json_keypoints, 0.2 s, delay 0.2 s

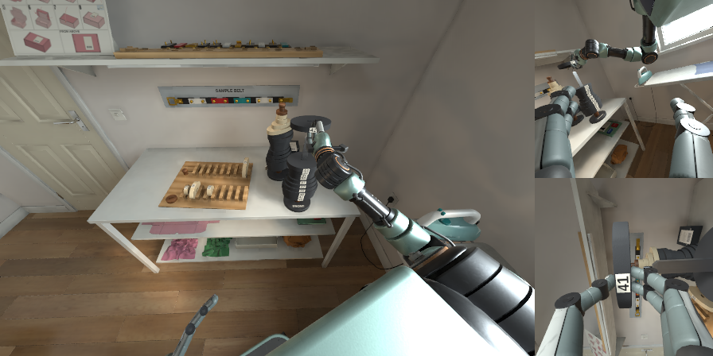R 586 -446 468, 91 -41 0, 0 0 -100, 16, tips 0 -18 144, 12 15 146, -12 15 146. L 195 17 309, 15 -99 5, -90 -16 -40, 126, tips 0 75 145, 12 -74 147, -12 -74 147. Base. Head -26 43. Camera 126 -37 784, 66 -32 -68, -44 -90 0
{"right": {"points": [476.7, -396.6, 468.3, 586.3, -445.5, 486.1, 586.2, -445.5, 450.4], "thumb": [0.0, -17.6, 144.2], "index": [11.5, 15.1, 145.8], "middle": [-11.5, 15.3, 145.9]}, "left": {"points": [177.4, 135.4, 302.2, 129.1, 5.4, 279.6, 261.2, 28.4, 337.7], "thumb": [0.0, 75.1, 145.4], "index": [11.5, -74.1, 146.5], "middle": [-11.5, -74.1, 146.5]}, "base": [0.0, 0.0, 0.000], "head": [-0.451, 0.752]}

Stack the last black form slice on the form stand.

{"right": {"points": [477.5, -396.5, 450.9, 587.0, -445.4, 461.5, 587.0, -445.5, 440.6], "thumb": [0.0, 9.0, 130.3], "index": [11.5, -5.0, 136.7], "middle": [-11.5, -6.0, 136.6]}, "left": {"points": [177.3, 135.4, 302.2, 129.0, 5.4, 279.7, 261.1, 28.3, 337.8]}, "base": [0.3, 0.1, 0.000]}
